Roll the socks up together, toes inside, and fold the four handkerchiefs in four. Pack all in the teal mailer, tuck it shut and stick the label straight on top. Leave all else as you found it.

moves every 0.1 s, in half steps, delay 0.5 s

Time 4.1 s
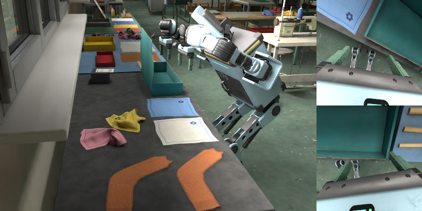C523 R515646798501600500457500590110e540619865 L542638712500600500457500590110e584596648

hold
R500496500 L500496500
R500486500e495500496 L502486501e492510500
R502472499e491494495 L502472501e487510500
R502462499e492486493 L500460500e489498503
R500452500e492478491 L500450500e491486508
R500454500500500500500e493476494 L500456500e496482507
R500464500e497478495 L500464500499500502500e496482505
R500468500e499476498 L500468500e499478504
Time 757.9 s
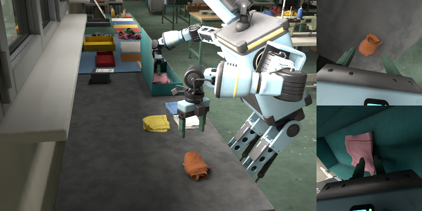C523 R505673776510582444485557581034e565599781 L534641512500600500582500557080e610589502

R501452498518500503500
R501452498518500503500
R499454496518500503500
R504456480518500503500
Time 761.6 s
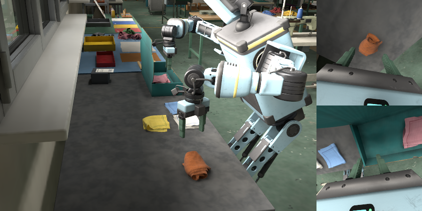C523 R519641707501600497482503598041e555585774 L534641512500600500582500557080e610589502

R514510437
R515510436
R514512437500500500500e462486445
R511524447
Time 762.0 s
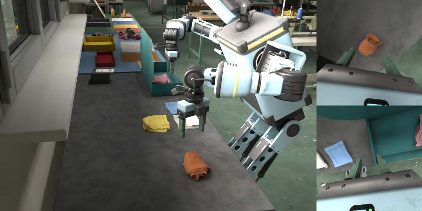C523 R522642693501600498482502598044e546581765 L534641512500600500582500557080e610589502

R510538457
R509546461
R507546460
R509546461
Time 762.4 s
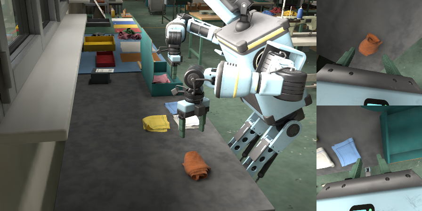C523 R525645680500600499482501598044e536579753 L534641512500600500582500557080e610589502

R511542464
R507526477
hold
hold
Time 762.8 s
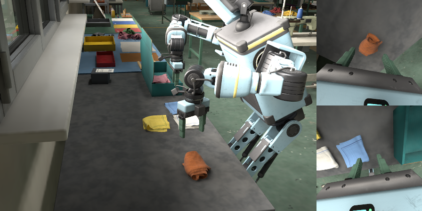C523 R527652671500600500482500598044e531581746 L534641512500600500582500557080e610589502

hold
R501520504500496500500
R502540509500492500497e499516504
R503548511500490500500e498520499
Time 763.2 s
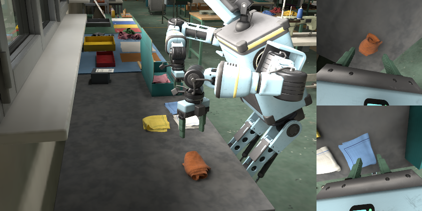C523 R529660664500600500482500598044e527585738 L534641512500600500582500557080e610589502

R503544511501492502500
R502536507
R502528501500498500500
R500524500
